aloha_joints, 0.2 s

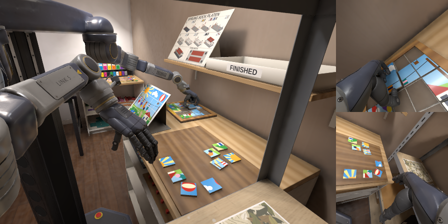R joints 32 77 -96 136 40 -103 98, 343 -80 174, 0 0 -100, 100 0 0, 96, tips 15 -12 123, 21 106 124, 4 106 125, -13 107 122, -28 104 102. L joints 92 74 -104 59 74 -33 14, 404 685 28, 0 0 -100, -78 -62 0, 28, tips 16 -18 107, 16 -77 108, 6 -44 65, -10 -42 58, -21 -41 53. Torso joints 624. Base. Camera 535 -444 458, -23 89 -39, 97 26 1
[1.609, 1.294, -1.819, 1.024, 1.295, -0.581, 0.242, 0.29, 0.016, -0.018, 0.107, 0.016, -0.077, 0.108, 0.006, -0.044, 0.065, -0.010, -0.042, 0.058, -0.021, -0.041, 0.053, 0.556, 1.347, -1.668, 2.368, 0.704, -1.789, 1.710, 1.00, 0.015, -0.012, 0.123, 0.021, 0.106, 0.124, 0.004, 0.106, 0.125, -0.013, 0.107, 0.122, -0.028, 0.104, 0.102, 0.624, 0.000, 0.000, 0.000]

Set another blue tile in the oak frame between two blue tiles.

[1.606, 1.286, -1.814, 1.008, 1.313, -0.577, 0.207, 0.13, 0.017, -0.022, 0.106, 0.017, -0.072, 0.106, 0.006, -0.045, 0.065, -0.010, -0.042, 0.058, -0.021, -0.041, 0.053, 0.555, 1.347, -1.667, 2.368, 0.705, -1.789, 1.710, 1.00, 0.015, -0.012, 0.123, 0.021, 0.106, 0.124, 0.004, 0.106, 0.125, -0.013, 0.107, 0.122, -0.028, 0.104, 0.102, 0.624, 0.000, 0.000, 0.000]
